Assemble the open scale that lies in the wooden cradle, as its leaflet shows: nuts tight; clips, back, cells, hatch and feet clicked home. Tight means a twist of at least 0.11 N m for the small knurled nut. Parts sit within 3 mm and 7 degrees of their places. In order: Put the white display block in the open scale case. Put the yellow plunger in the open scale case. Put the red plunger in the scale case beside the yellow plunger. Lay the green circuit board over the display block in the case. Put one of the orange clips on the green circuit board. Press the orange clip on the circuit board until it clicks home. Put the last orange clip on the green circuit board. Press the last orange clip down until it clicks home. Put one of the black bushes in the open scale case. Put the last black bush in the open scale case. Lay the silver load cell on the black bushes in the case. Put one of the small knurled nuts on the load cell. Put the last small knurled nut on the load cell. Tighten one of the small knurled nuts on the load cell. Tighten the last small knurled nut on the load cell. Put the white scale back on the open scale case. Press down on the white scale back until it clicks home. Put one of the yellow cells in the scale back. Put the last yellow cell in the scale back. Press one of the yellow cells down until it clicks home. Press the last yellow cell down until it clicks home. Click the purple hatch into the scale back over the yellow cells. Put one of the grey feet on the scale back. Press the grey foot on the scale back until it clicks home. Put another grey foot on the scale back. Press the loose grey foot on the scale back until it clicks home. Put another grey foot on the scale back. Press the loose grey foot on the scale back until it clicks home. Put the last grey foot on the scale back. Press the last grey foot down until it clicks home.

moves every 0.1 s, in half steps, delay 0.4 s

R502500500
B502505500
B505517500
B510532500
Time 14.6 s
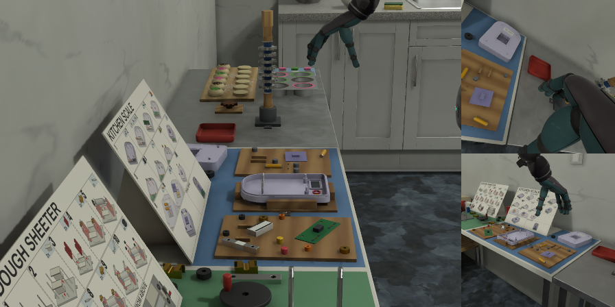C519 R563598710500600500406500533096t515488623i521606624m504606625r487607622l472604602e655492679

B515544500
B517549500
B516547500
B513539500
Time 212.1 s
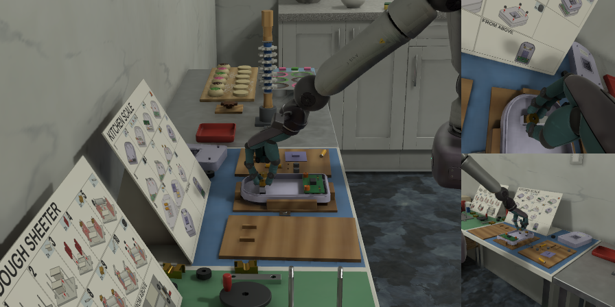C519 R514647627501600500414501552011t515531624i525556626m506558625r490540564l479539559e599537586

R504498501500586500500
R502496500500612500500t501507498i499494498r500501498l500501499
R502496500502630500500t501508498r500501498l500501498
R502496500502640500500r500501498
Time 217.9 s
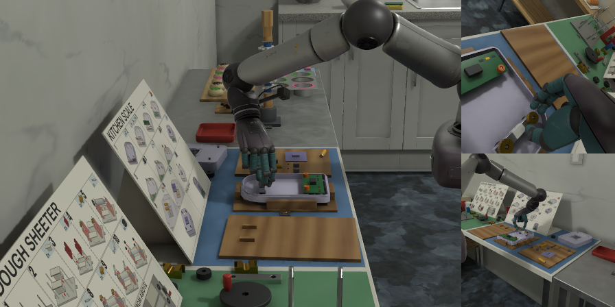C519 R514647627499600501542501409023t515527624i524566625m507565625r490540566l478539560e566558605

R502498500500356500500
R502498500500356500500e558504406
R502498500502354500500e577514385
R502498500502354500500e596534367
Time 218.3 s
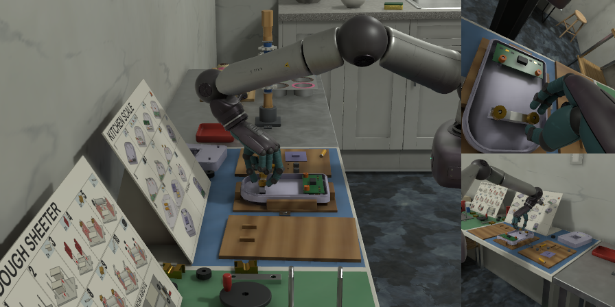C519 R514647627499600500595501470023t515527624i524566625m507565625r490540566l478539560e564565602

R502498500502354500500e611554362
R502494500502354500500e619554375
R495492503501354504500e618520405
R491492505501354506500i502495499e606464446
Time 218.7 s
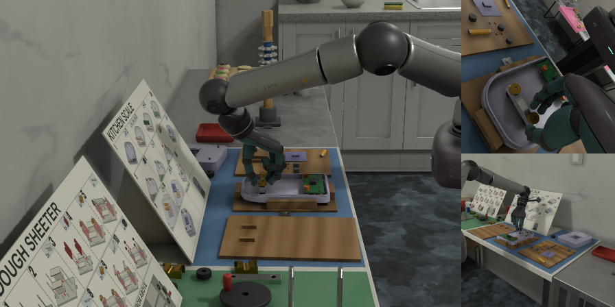C519 R514647627499600499586501550023t515527624i524566625m507565625r490540566l478539560e572567587

R485494504501352506500
R480496501501352508500i505494499
R475500494499356508500m500501500
R492506501501370504500i504500500
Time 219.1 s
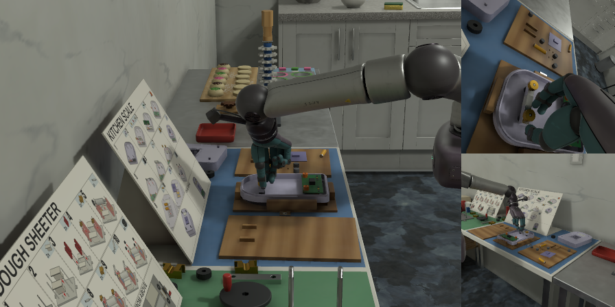C519 R516647626503600498522501598025t515527624i520570626m507565625r490540566l478539560e591573566

R504494503501402506500i501502500
Ri500502501
R502492498m500502501
R502496498500492502500
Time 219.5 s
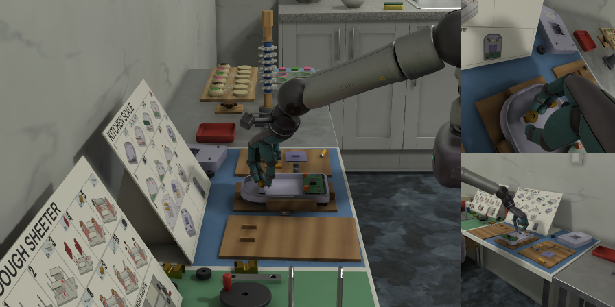C519 R514647627503600499442503582022t515527624i523563625m507565625r490540566l478539560e601555569

hold
hold
hold
Rt500504501i500494500m500495500
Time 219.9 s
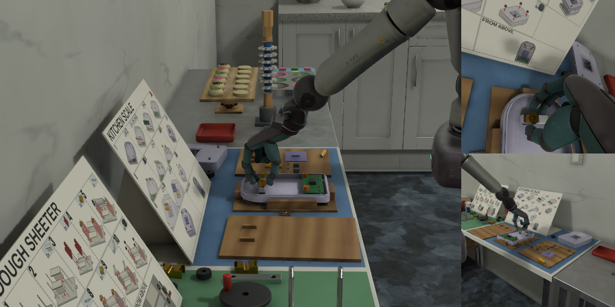C519 R514647627501600500414501551023t515527624i524566626m506566625r490540566l478539560e599536588

hold
Rt500505500i500493500m500495500
Rt500506500i500493500m500495500
Rt499506500i499498500m500495500
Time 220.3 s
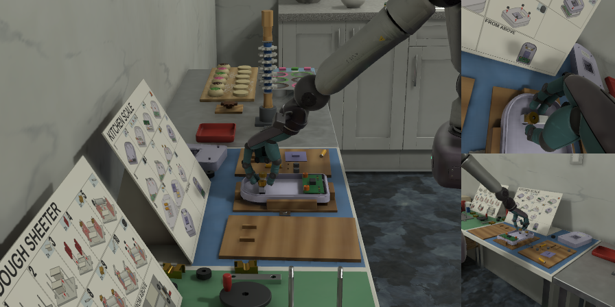C519 R514647627501600500413501550023t515527624i524565626m506566625r490540566l478539560e599535589

Rt500501500i499499499m500495500
Rt500505498i499494498m500499499
Rt501509497i499492498m500498498r500500498l501500498
Rr500500497l501500497
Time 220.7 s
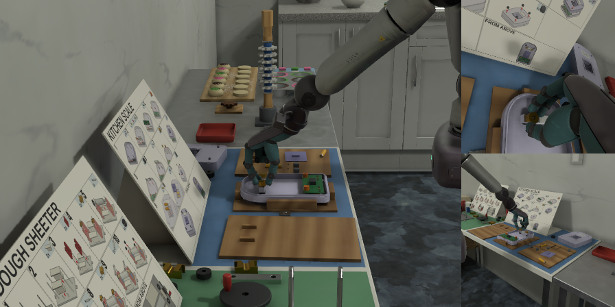C519 R514647627501600500413501550013t515532625i525559626m506560625r490540566l478539560e599535589

Rm500497499
R504500503500512500500r500500497l500500497
R503502505500546500500r500500497
R502500502500582500500
R502498500500610500500t500510497r500501498l500501498
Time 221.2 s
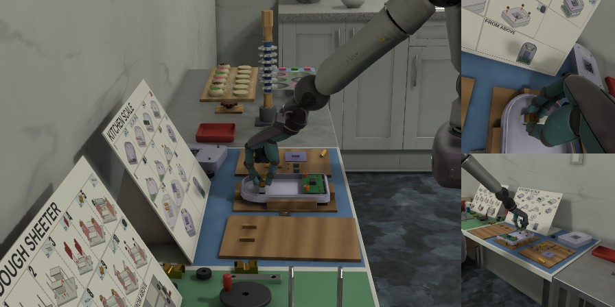C519 R514647627501600500413501550011t515532625i524558626m506559625r490540564l479539558e599535589

R500496500502624502500t501511497r500501498
R502496500502632502500t503511497m500497498r500501497l501501498
R502498502502636500500l500501498
R502498502502638500500m500496498r499501498
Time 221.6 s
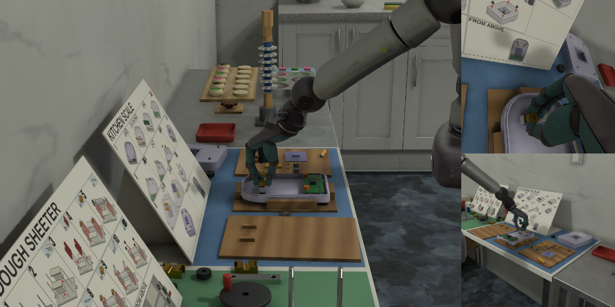C519 R514647627501600499425502567010t515532625i524557626m506558625r491540561l479539555e601545577

R502498502502638498500
R504498503500636498500t505510497i498494498r499501499l500501499
R504498503500636498500
R504498503500636500500
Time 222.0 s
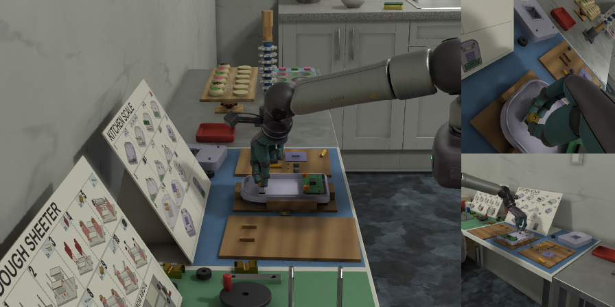C519 R514647627500600498488502599009t513533624i524557626m507559625r491541558l479540553e597572563

R504498503498638498500e407498601
R504498503498638500500e417460612
R504498503496638499500e432424625
R504496503498636500500e447408627
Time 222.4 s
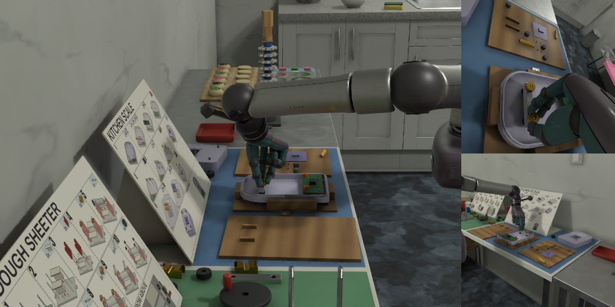C519 R514647627499600500562501579009t514533624i524557626m507559625r490542557l478542552e581581571

R502496502498636500500e467408620
R502496500498636500500
R502496500498638500500
R502496500498638500500
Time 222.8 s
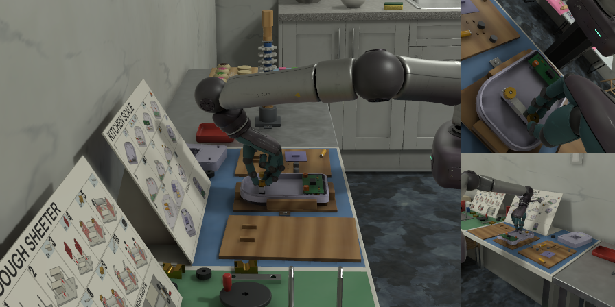C519 R514647627499600501599501512009t514533624i524556626m507558625r490542557l478542551e567577588

R502496502498638502500t505510497r500501499
R502496502498638502500
R502496502498638502500
R504496503498636502500
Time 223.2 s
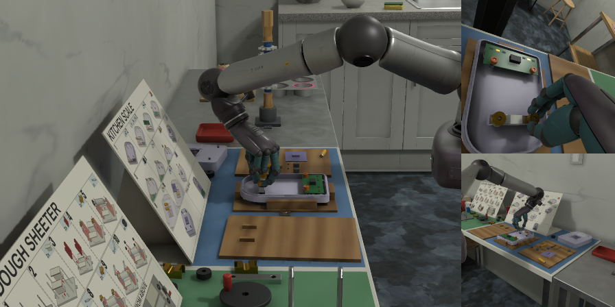C519 R514647627499600502579501439009t514533624i524556626m507559625r490542557l478542551e564564604

R504496503498636502500
R504496503500636502500
R504498503500636502500
R504498503500636500500e580466430
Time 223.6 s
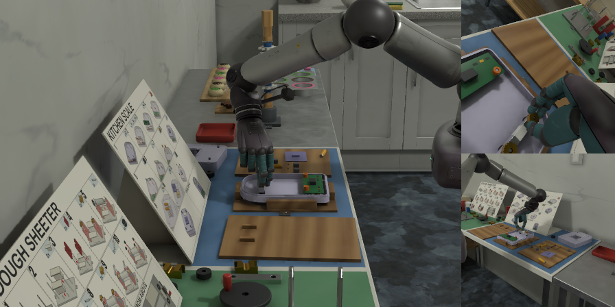C519 R514647627500600501512501401009t515533624i524557626m507559625r490543556l478542551e568555605

R504498503500634500500
R504498503500634500500
R504498503502630502500
R504496503502596502500
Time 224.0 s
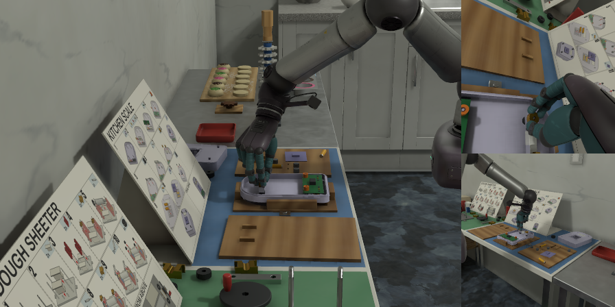C519 R514647627501600501438501421009t516533624i524557626m507559625r490543556l478542551e578546598

R502496502501554504500
hold
hold
Rt501509498i499493498m499495498
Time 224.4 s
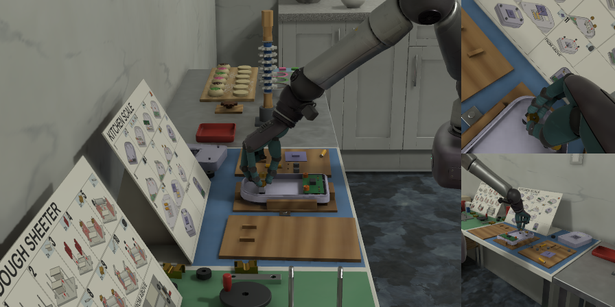C519 R514647627502600499401502487009t516534624i524557626m507559625r490543556l478542551e592542586

R502496500502500500500
hold
hold
R502498502
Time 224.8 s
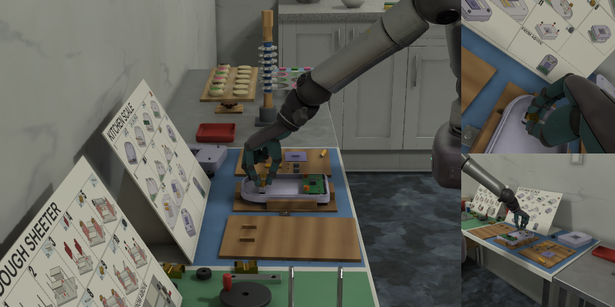C519 R514647627500600499401500511009t517534624i524557626m507559625r490543556l478542551e596542583

hold
Rt501508498i498495498m500498499
Rt500503499i499498499m500499499
R502498500t500499500i500501500m500501500
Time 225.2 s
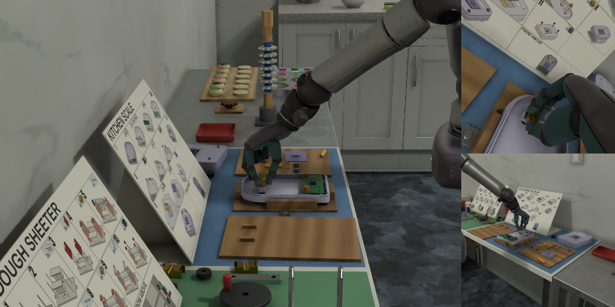C519 R514647627500600500401500511009t517533625i525557626m506557625r490543556l478542551e596542583

Rt500497500i500503500m500503500
Rt500495500i500505500m500505500
Rt500493499i500510499m500508500r500499502l500500502
Rt499497499i499507499m500505500r500498506l501498505
Rt499500500i499503500r500499504l500499503
R502500500500496498500i499500500l501498505
R502500500500462498500i500499500r500500502e476506510
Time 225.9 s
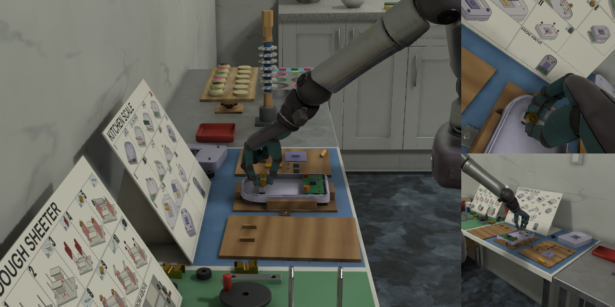C519 R514647627500600500401500511015t516530625i525560626m506561625r490543556l478542551e596542583

R502500502500420498500
R501498504500386500500r500500502l500500502e426512557
R502498502498368502500r500500502
R502496500498360502500r500500502
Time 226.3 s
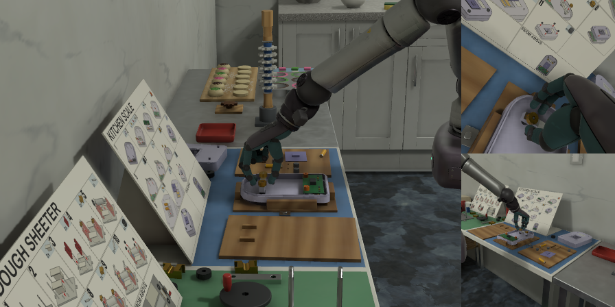C519 R514647627500600500401500510024t515527624i524567626m506566625r490541561l478540556e596542583

R504496501498356502500r500500502e411536577
R504496503498354500500
R505498505498354500500r500499501
R505500505498354498500r500499501
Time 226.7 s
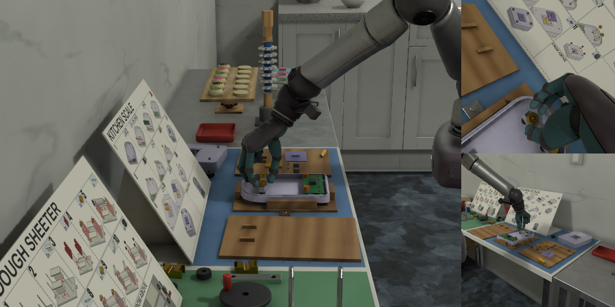C519 R514647627501600501410502457023t515528625i524566626m506566625r490541563l478539559e586543590

R505498505498354498500
R504498503498356498500e452564521
R504498503498356498500
R502500502500356498500
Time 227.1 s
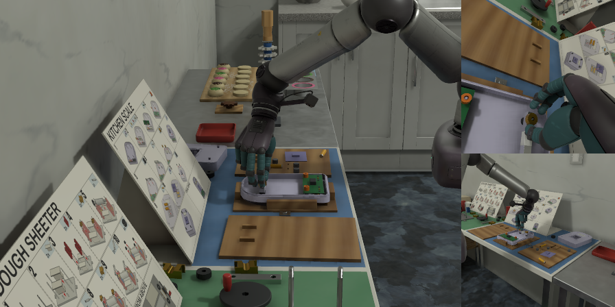C519 R514647627499600502471501404023t515528625i524566626m506566625r490541565l478539559e573549602

R502498502500356498500
R502498500500356498500
R502498500500356498500
R502498500500356500500e530520424
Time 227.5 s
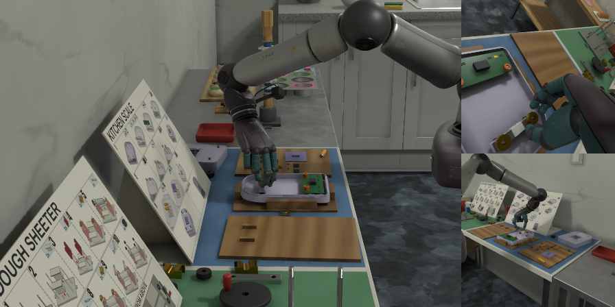C519 R514647627499600501552501415023t515528625i524566626m506566625r490540566l478539559e565559606

R500498500500356500500
R502498500502356500500e568508393
R502498500502356500500e587524374
R504498501502356500500e605542363
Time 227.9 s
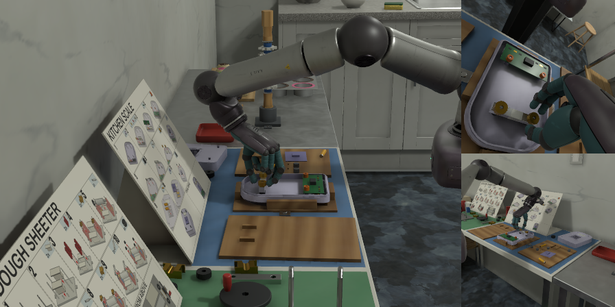C519 R514647627499600500598501481023t515528625i524566626m506566625r490540566l478539559e564565601

R502496500502354500500e616554367
R498494502502354502500i500497499e622550384
R491494503501352504500i501495499e615516415
R487494504501352506500i503494499
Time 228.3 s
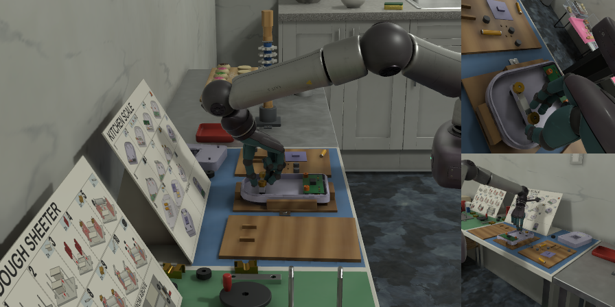C519 R514647627500600499580501560023t515528625i524566626m506566625r490540566l478539559e574567584

R481494503501352508500i505493499
R476496498501360508500i507493499
R475500492499374508500
R501500504501392504500i501501501
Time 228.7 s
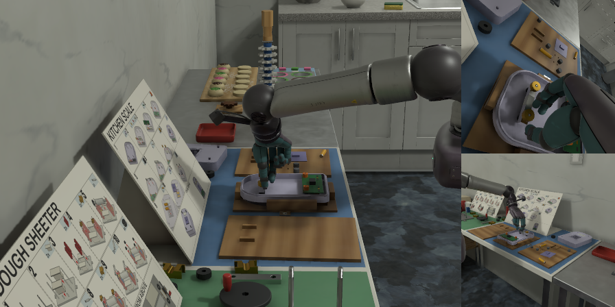C519 R517647627503600498511502599025t515528625i519570626m506566625r490540566l478539559e593574565

R506494503499422506500i499503501m501501501
R504492501
R500494498501482504500
hold
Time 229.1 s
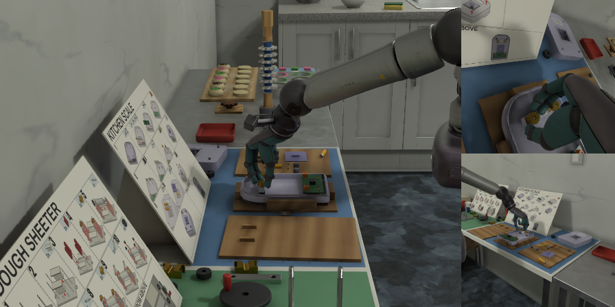C519 R514647627503600499436502577021t515528625i524562625m506565624r490540566l478539559e601554570

hold
hold
R504498503498500500500t500506500i500494500m500495500
hold
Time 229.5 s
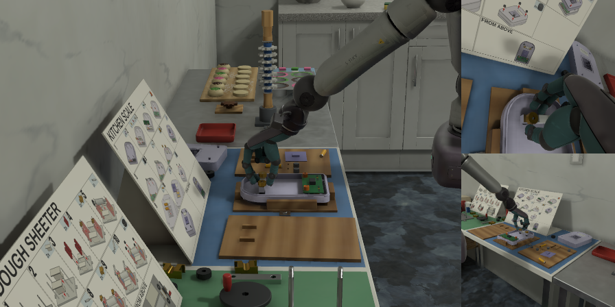C519 R514647627501600500414501552023t515528625i523565626m507566625r490540566l478539559e599537586

R502498502t500506500i500493500m500495500
Rt499500500i500493500m500495500
Ri500498499m500495500
Rt500500499m500494500
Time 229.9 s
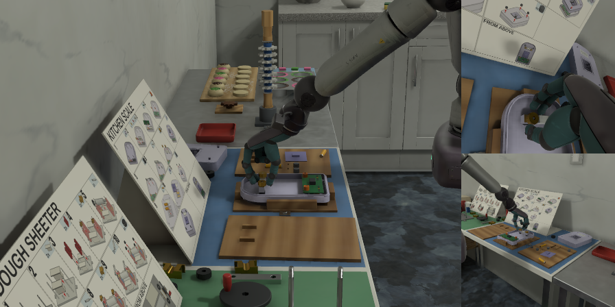C519 R514647627500600500414500551020t515529625i523564626m507565625r490540566l478539559e599537586

Rt500506499i500495499m500499500
Rt501510498i499493499m499498499r500500499l501500499
Rt501511498m499498498r500500497l501500497
Rt501510497
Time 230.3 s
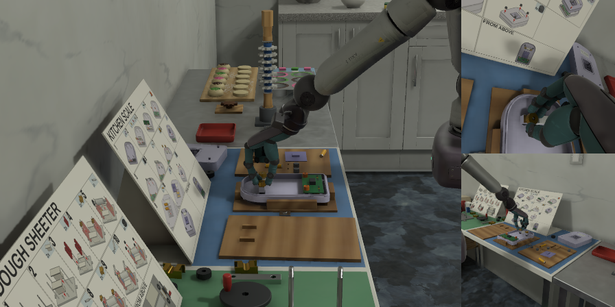C519 R514647627501600500414501551013t515530625i524558626m507558626r490540566l478539559e599536587

Rm500497498r500500497l501500497
Ri499494498r500500497
R502500502500514500500l500500498
R502502502500548500500r500500497l500500498e518586402
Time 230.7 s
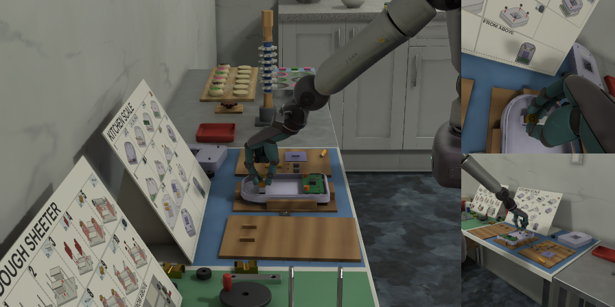C519 R514646627501600500414501551011t515531625i524557626m506557626r490540565l479539558e599536587

R502500500500584500500
R500498500502612500500t501511497r500501498l500501498
R500496498502628500500t502512497i498494498r500501498
R500496500502636500500t504513497m500496498l500501498
